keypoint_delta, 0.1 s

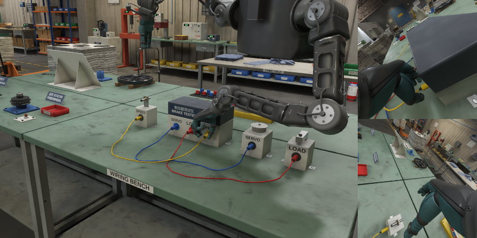R -165 145 1508, -6 100 -7, -9 6 99, 96, tips 15 -12 123, 21 106 124, 4 106 125, -13 107 122. L 111 473 1220, 1 100 5, 85 2 -53, 29, tips 15 -25 124, 25 -69 125, 7 -70 125, -10 -41 64. Base. Camera 536, 0 32 95, 100 -1 0

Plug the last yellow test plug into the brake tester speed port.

R500500500 L501470490470506507461490512t500503500i498498500m500498500r500501502 B500500500
